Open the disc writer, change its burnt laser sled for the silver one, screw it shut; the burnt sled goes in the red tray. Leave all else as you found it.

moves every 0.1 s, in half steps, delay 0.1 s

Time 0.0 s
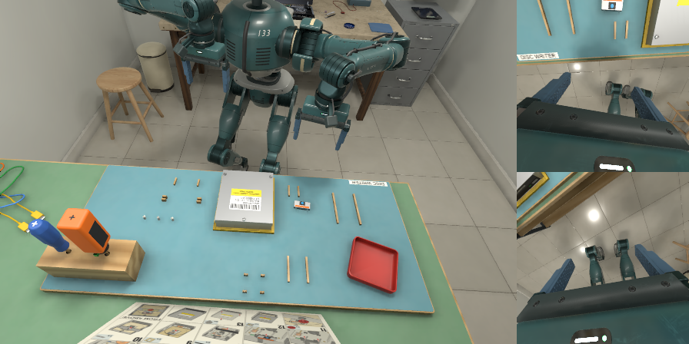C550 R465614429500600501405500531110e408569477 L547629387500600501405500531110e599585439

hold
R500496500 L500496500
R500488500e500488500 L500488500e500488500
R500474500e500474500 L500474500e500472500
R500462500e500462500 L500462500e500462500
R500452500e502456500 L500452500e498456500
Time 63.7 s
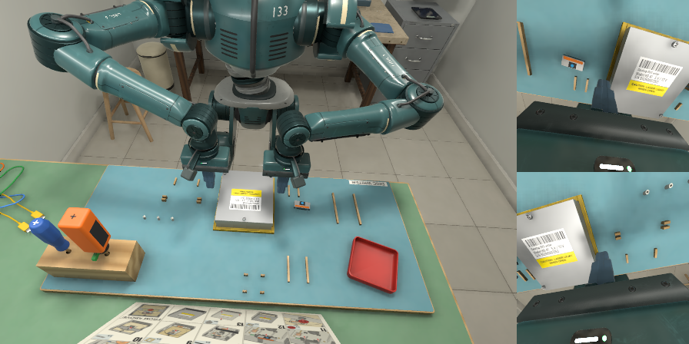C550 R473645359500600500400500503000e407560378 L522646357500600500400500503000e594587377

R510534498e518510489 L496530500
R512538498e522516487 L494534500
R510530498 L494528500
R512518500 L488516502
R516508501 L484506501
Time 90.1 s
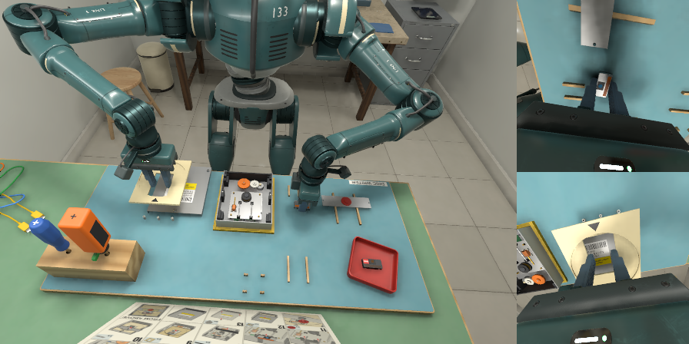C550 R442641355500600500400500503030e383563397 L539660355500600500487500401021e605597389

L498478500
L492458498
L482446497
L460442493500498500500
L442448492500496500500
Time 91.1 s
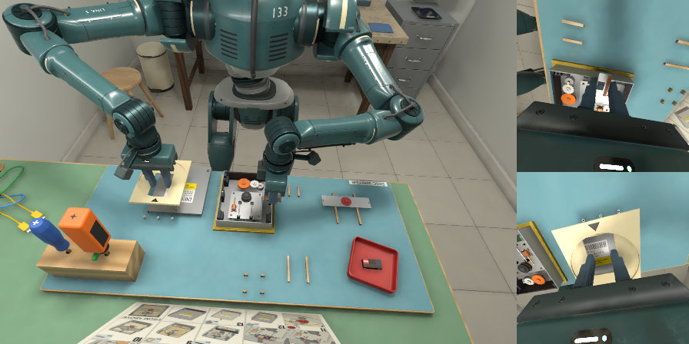C550 R442641355500600500400500503030e383563397 L513645350500600500493500400021e586594375

L418508487500494502500
L444524490
L472536493498498500500
L492534498
L498524500
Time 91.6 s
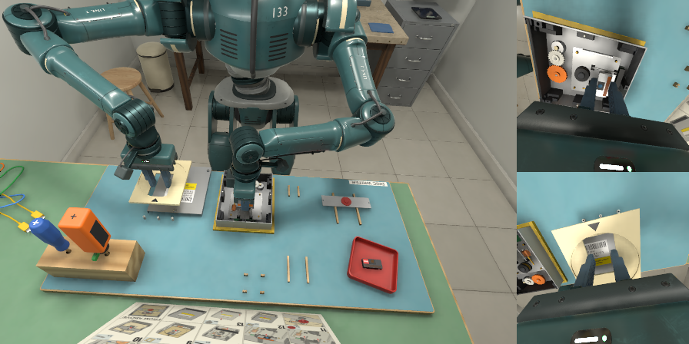C550 R442641355500600500400500503030e383563397 L498649347500600500496500400021e569596371

L500512500
hold
hold
L502500500
hold
L500500500
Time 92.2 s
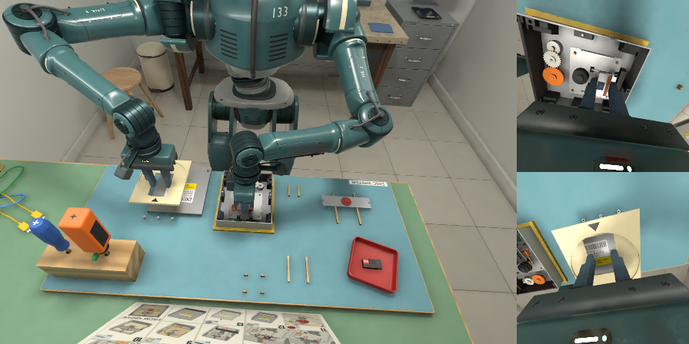C550 R442641355500600500400500503030e383563397 L498653347500600500496500400021e569598372

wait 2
L500504500
L500510502
L500512502
L500510500
hold
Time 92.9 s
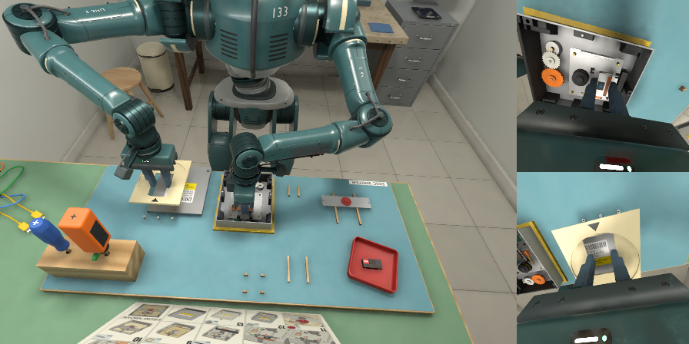C550 R442641355500600500400500503030e383563397 L498654347500600500496500400021e569598372

L500502500
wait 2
L500502500
L500506500
L500508500
L500508500
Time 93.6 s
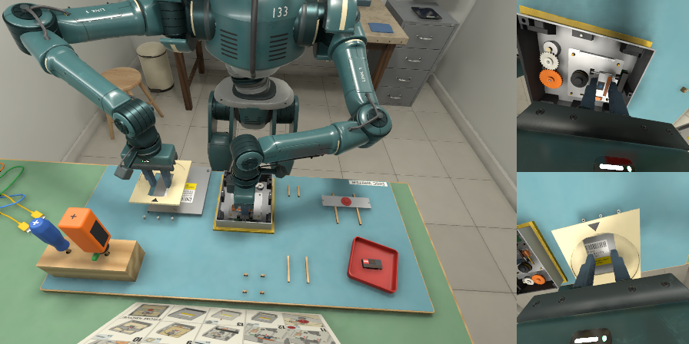C550 R442641355500600500400500503030e383563397 L498655347500600500496500400021e569599372

L500506500
L500506500
L500500500
hold
hold
hold
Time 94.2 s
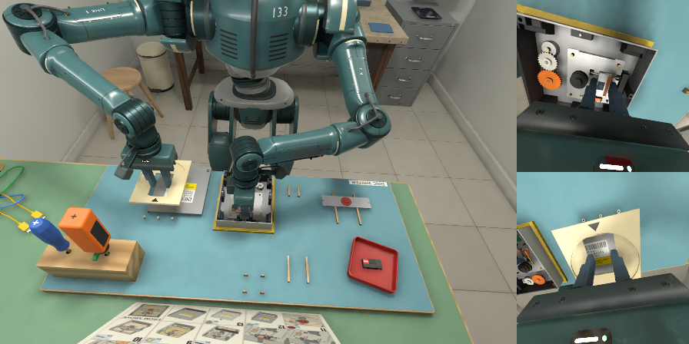C550 R442641355500600500400500503030e383563397 L498656347500600500496500400021e569599372

hold
hold
hold
L500500500500500500510
L500500500500500500507
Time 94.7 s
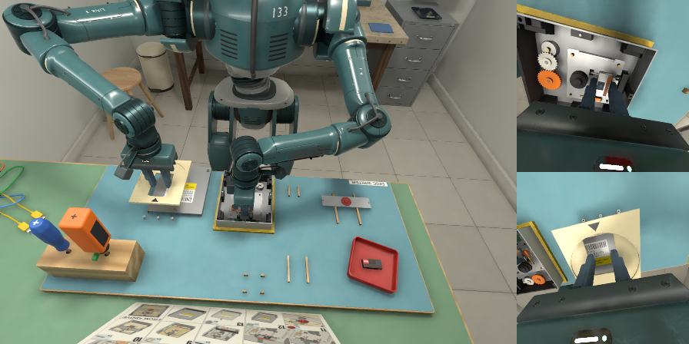C550 R442641355500600500400500503030e383563397 L498656347500600500496500400021e569599372

hold
hold
hold
hold
L502486500
L502470500
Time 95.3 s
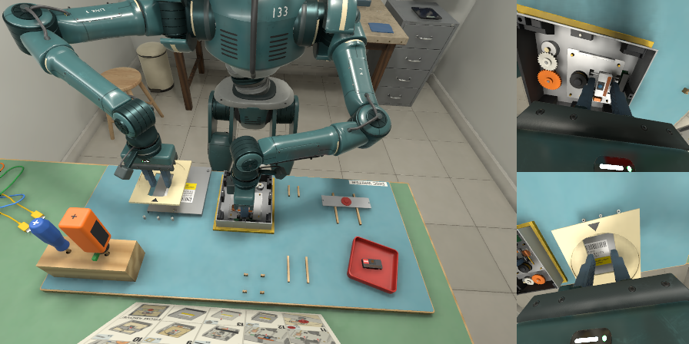C550 R442641355500600500400500503030e383563397 L498656347500600500496500400028e569599372

L506450502
L516442503
L548454506
R504500500 L582476511500500500517
R528500499 L603494515
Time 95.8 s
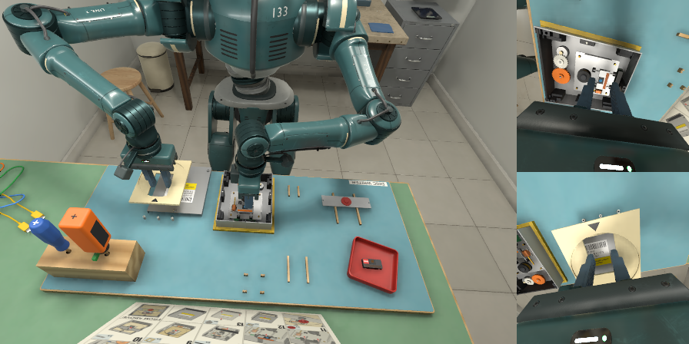C550 R441641355500600500400500503030e383563397 L503645348500600499496499400028e574594371

R556502498502500502500 L607500517
R582504497502500504500 L609500517
R596504497502500504500 L609500517502498500500
R604504499502500504500 L609500517
R606504499502500504500e590496439 L609500517
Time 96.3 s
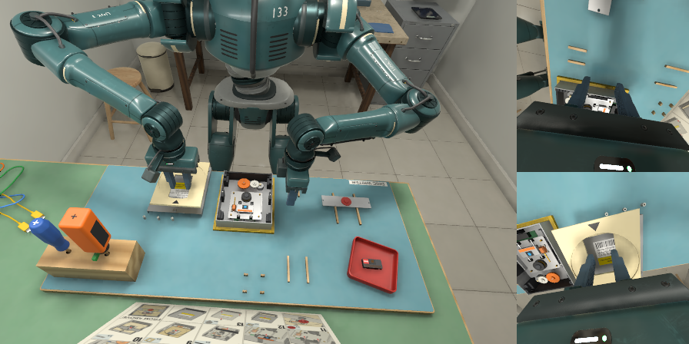C550 R455642354498600501400498503030e394563386 L528644352499600499496499400045e600592382

R608504499502500504500 L609500515
R604502497502500504500 L609500515
R602504497 L607500517500500498500
R598506497502500502500 L603502517
R576512498 L576510512
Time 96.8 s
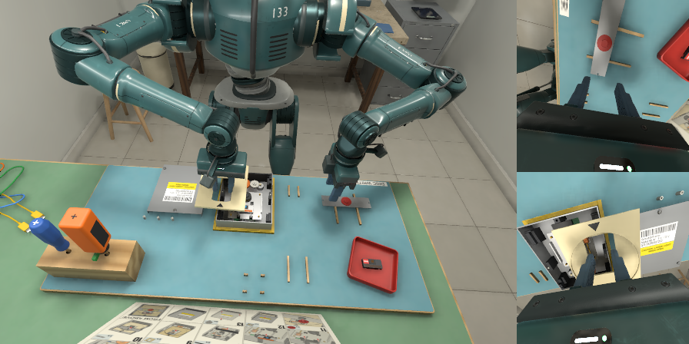C550 R485643354494600503400494503030e419564372 L559644357500600500497500400045e620587401

R550520498500500502500 L550520506
R526522497 L526524503
R510520500 L512520502
L502512500
hold
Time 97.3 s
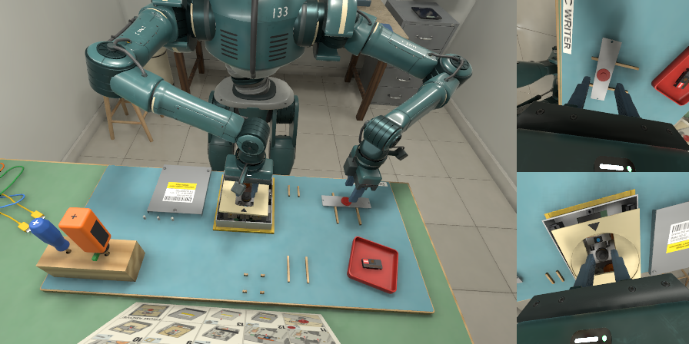C550 R497647354493600504400492503030e432568369 L571648359500600500497500400045e626585410

R498500498
hold
R500500500
hold
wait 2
R500506500
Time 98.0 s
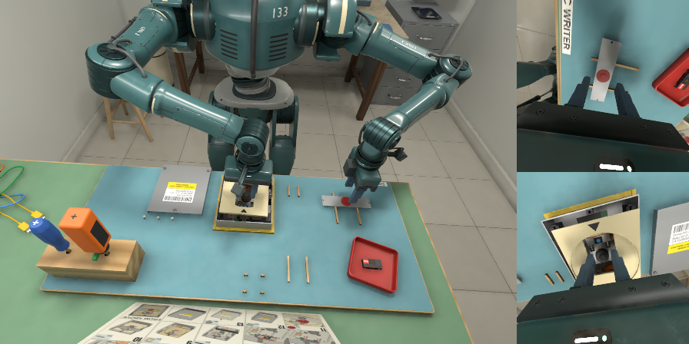C550 R497648354493600504400493503030e432568369 L571649359500600500497500400045e626585410

R500512500
R500516500
R500514498
R500510498
R500506500
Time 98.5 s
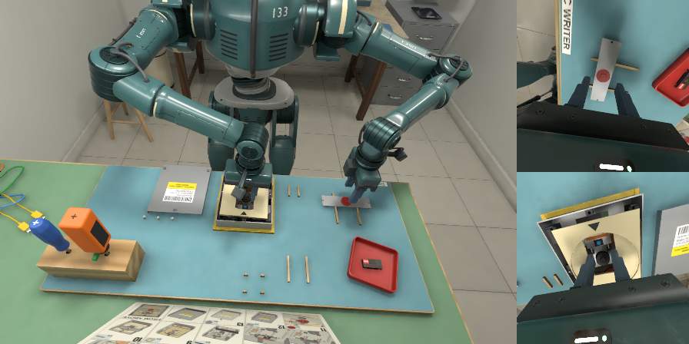C550 R497651353493600504400493503030e433570369 L571649359500600500497500400045e626585410

R502502498
R504500496
R506500496
R506500498
R502502498500498496500
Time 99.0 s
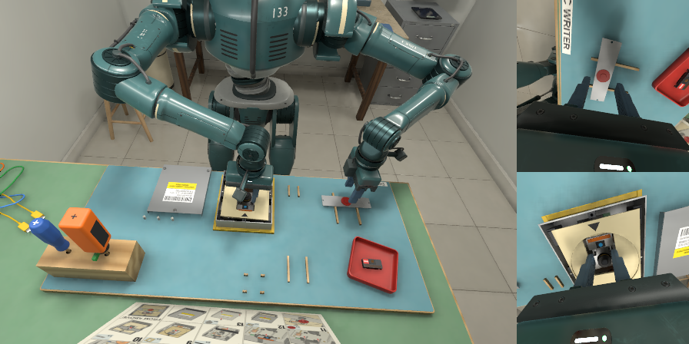C550 R498651353493600504400493503030e433571369 L571649359500600500497500400045e626585410

R502506498498500494500 L500504500
R502508500496500492500 L496528498
R502508500496500494500 L492550498500498500500
R502508500496500494500 L494552500
R500508500496500494500 L498538500500500500460
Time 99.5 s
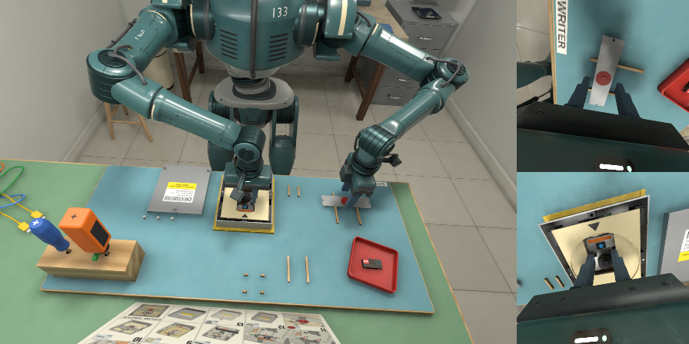C550 R498653353497600501400497503030e431571369 L570655359500600500498500400045e625587409

R500506502 L500522500500500500460
R498504502 L500508500500500500460
hold
hold
hold
R500500500500500500490 L502492500
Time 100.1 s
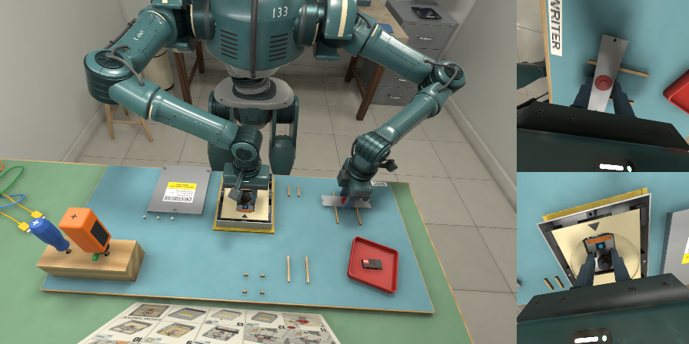C550 R498654353500600500400500503030e430572370 L570659359500600500498500400035e624589409

R500498500500500500490 L498480500
R500486500500500500490 L476464499
R498470500500500500480 L448454500
R490452502 L424448500
R476444507e472462507 L408450501
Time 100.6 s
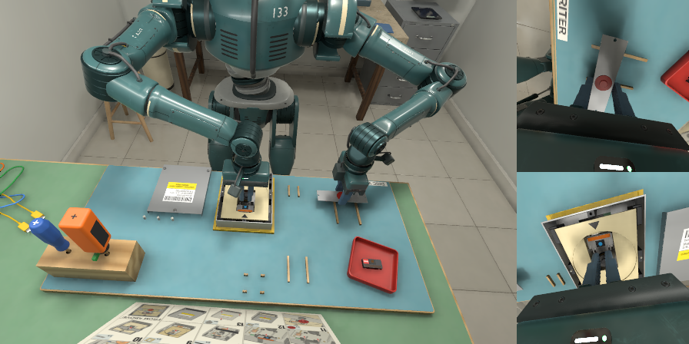C550 R498651353500600500400500503010e429570370 L565653359500600500498500400035e623589406

R442458512e442466516 L398464499
R409480519e411476529 L388482500
R391496524e399484539 L384494500
R389498524 L386498500500500502500e414516433
R387498524 L384500500
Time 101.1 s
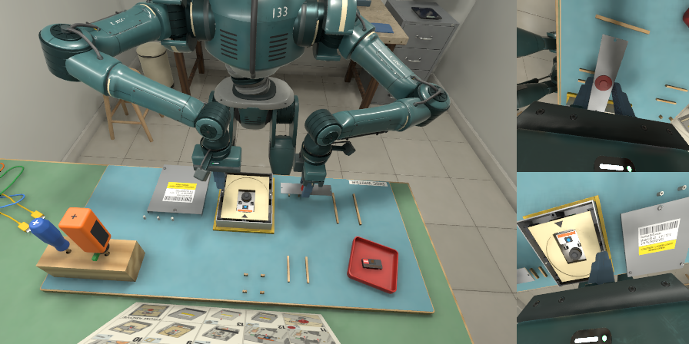C550 R478642357500600500400500503000e412563375 L535645358501600500498500400035e607593388

R389500526 L386500498500502502500
R387500526 L384500500
R389498524 L392500499
R389498524 L412506501
R391500524 L436516500
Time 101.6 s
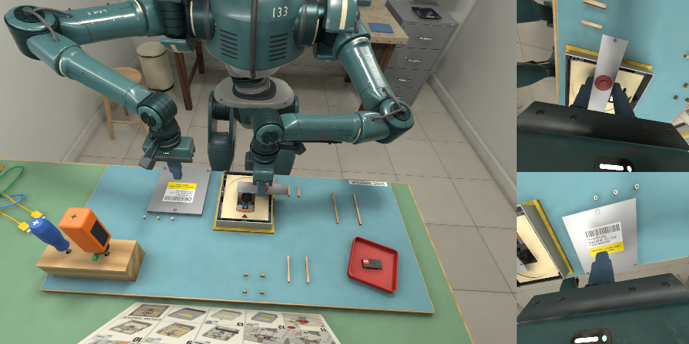C550 R451642363500600500400500503000e386563393 L509645358500600501497501400035e581596374

R399506523500500500500 L466520499
R411516519e456510577 L488520498
R440534512 L498514500
R468548505 L500506500
R488546502
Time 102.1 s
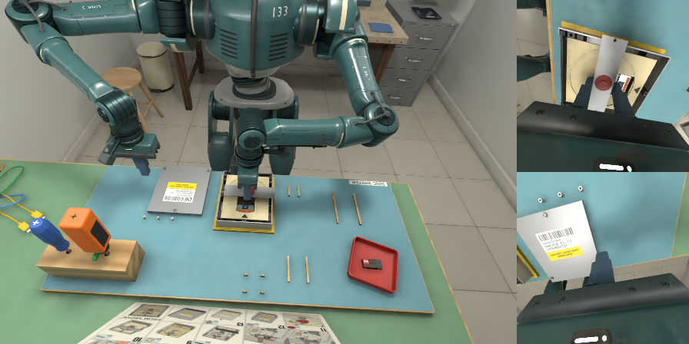C550 R426647368500600500400500502000e372566414 L499650358500600500497500400035e573598373

R496530500
R502514500
hold
hold
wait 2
L492502500
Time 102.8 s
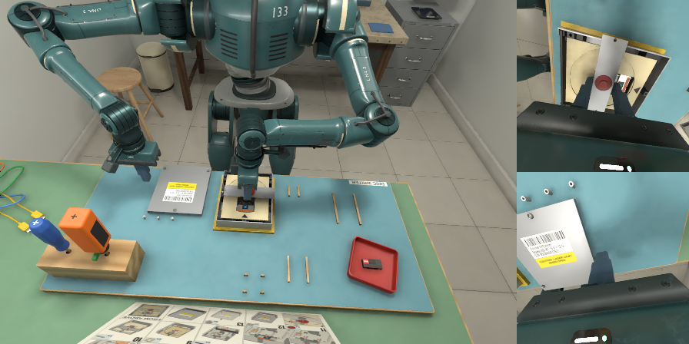C550 R425652368500600500400500503000e372568413 L500649358500600500497500400035e573598373

L486504500
L488504502
L496504500
L500502500
hold
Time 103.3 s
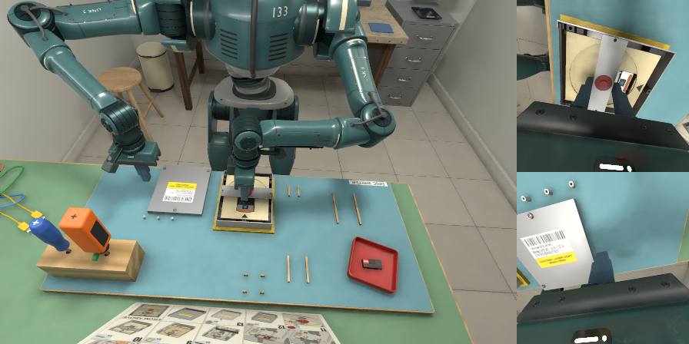C550 R425652368500600500400500503000e372568413 L498650358500600500497500400035e571599372

hold
L500502500
L500506500
L500508500
L500508500
L500508500
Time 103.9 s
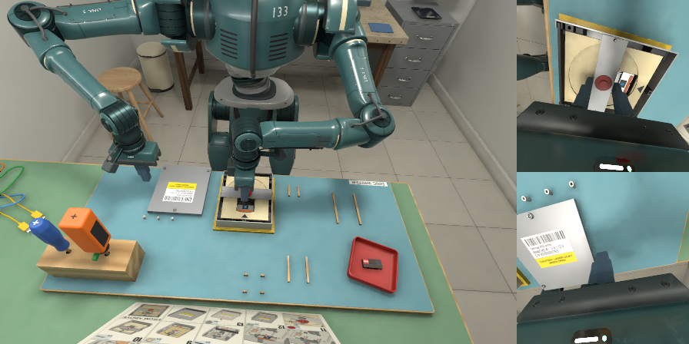C550 R425652368500600500400500503000e372568413 L498652358500600500497500400035e571599373

L500508500
L500506500
L500500500
hold
hold
hold
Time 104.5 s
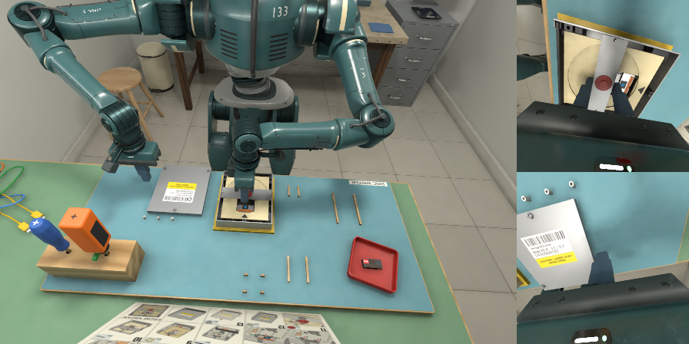C550 R425652368500600500400500503000e372568413 L498652358500600500497500400035e571600373

hold
hold
L500500500500500500511
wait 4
L500490500
L500476500500500500460
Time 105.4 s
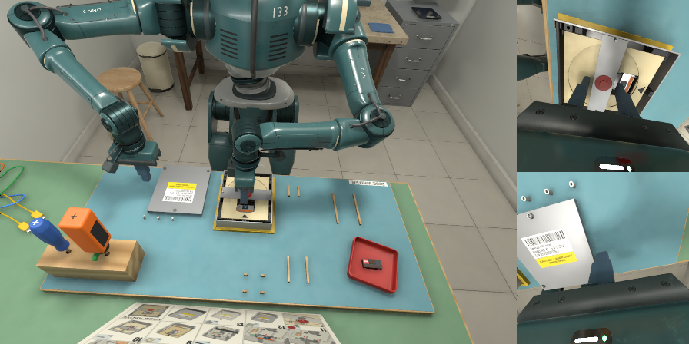C550 R425652368500600500400500503000e372568413 L498652358500600500497500400046e571600373

L496460500500506500460
L492448504500516500460
L478458509500540500463
L466480513500564498500
L458496515500576498500
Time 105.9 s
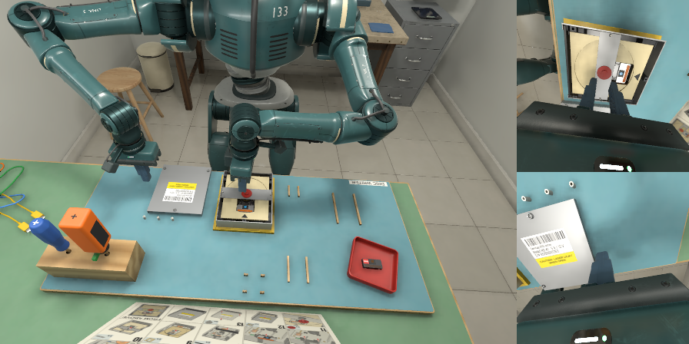C550 R425652368500600500400500503000e372568413 L496643359500600500483500402019e569595371

L459500517500578500500
L459500517500578500500
L459500517500580500500
L457498517498582500500
L459500517498580500500
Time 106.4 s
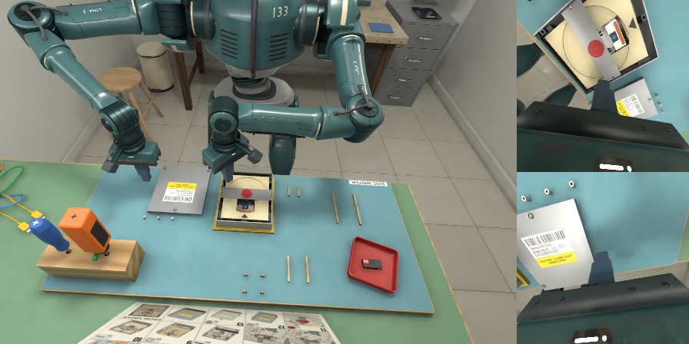C550 R425652368500600500400500503000e372568413 L486642362500600501428501431000e559591368

L459500517500580500500
L458502515500578500500e460494501
L468522511500558500500e470510505
L484550507500530500500
L496556502
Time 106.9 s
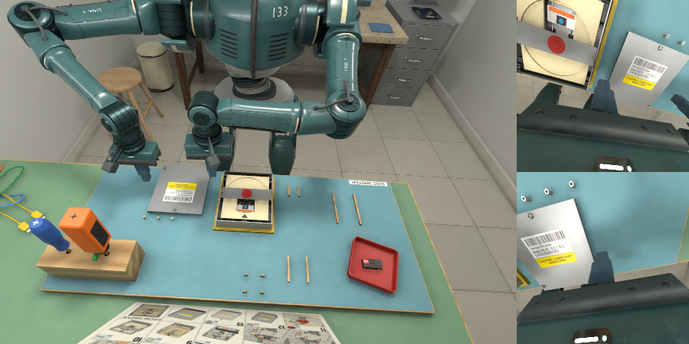C550 R425652368500600500400500503000e372568413 L474644367500600500400500498000e549589368

L500540500
L500520500
L500508498
hold
hold
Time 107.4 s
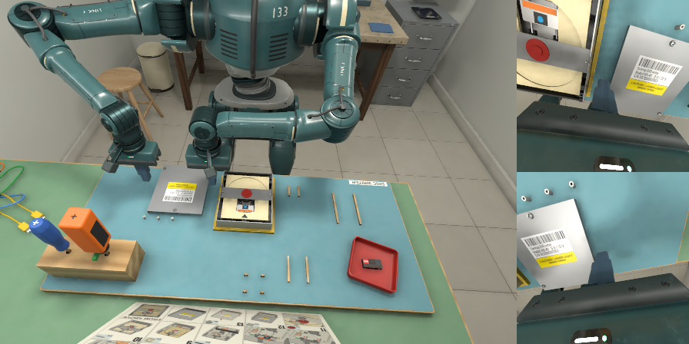C550 R425652368500600500400500503000e372568413 L474653367500600500400500502000e548593369

hold
R504516500 L500516498
R510532498 L498532496500502500500
R510538498 L496538498
R508530498 L494530498
